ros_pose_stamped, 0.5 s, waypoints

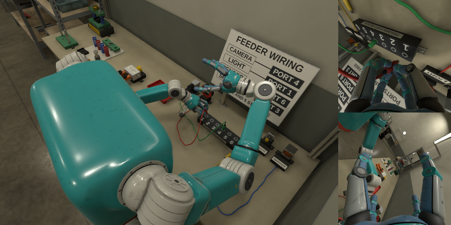R 430 34 416, -39 92 -7, 89 40 24, 126, tips 0 -73 123, 72 0 123, 0 72 123, -72 0 123. L 531 99 94, 58 -45 -68, -58 35 -74, 7, tips 0 5 122, 17 0 122, 0 -16 122, -5 0 123. Base. Camera -38 -397 902, 38 54 -75, 82 -57 1
right_pose: {position: {x: 0.4296, y: 0.0338, z: 0.4164}, orientation: {x: -0.325, y: -0.655, z: -0.441, w: 0.520}}
right_gripper: {position: 0.1261}
right_thumb: {thumb_x: 0.0000, thumb_y: -0.0726, thumb_z: 0.1232}
right_index: {index_x: 0.0724, index_y: 0.0000, index_z: 0.1233}
right_middle: {middle_x: 0.0000, middle_y: 0.0724, middle_z: 0.1233}
right_ring: {ring_x: -0.0724, ring_y: 0.0000, ring_z: 0.1233}
left_pose: {position: {x: 0.5308, y: 0.0993, z: 0.0940}, orientation: {x: -0.437, y: 0.804, z: -0.368, w: 0.163}}
left_gripper: {position: 0.0074}
left_thumb: {thumb_x: 0.0000, thumb_y: 0.0049, thumb_z: 0.1216}
left_index: {index_x: 0.0171, index_y: 0.0000, index_z: 0.1218}
left_middle: {middle_x: 0.0000, middle_y: -0.0159, middle_z: 0.1219}
left_ring: {ring_x: -0.0052, ring_y: 0.0000, ring_z: 0.1229}
base: {forward: 0.0000, left: 0.0000, turn_left: 0.000}

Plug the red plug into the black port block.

right_pose: {position: {x: 0.4296, y: 0.0335, z: 0.4168}, orientation: {x: -0.325, y: -0.655, z: -0.441, w: 0.520}}
left_pose: {position: {x: 0.5487, y: 0.1037, z: 0.0828}, orientation: {x: -0.622, y: 0.716, z: -0.317, w: 0.007}}
left_gripper: {position: 0.0000}
left_thumb: {thumb_x: 0.0000, thumb_y: -0.0082, thumb_z: 0.1129}
left_index: {index_x: -0.0029, index_y: 0.0010, index_z: 0.1108}
left_middle: {middle_x: 0.0010, middle_y: 0.0023, middle_z: 0.1124}
left_ring: {ring_x: 0.0173, ring_y: 0.0000, ring_z: 0.1063}
